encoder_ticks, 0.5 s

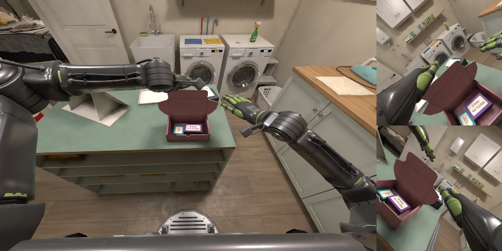R joints 26 55 -25 134 34 -65 39, 473 -195 1022, 37 15 -91, 88 25 40, 30, tips 57 103 75, 27 143 97, 5 153 102, -17 144 97, -40 123 85. L joints 104 28 -97 107 53 -67 76, 541 15 1087, 22 -7 -97, -94 24 -23, 28, tips 56 -104 75, 26 -140 101, 4 -154 102, -18 -145 97, -40 -123 85. Torso joints 445. Base. Head -1 49. Camera 101 -2 1411, 66 -1 -75, -1 -100 0
2349,2669,1762,3570,2440,1309,2496,30,57,103,75,27,143,97,5,153,102,-17,144,97,-40,123,85,3231,2368,943,3270,2654,1287,2913,28,56,-104,75,26,-140,101,4,-154,102,-18,-145,97,-40,-123,85,445,0,0,2048,2039,2603

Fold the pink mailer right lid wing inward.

2349,2668,1762,3569,2440,1309,2496,29,56,104,75,27,143,97,5,153,103,-17,144,97,-39,123,85,3201,2378,930,3332,2595,1268,2967,29,55,-103,74,27,-143,97,4,-153,102,-18,-145,98,-40,-122,85,445,0,0,2048,2039,2603
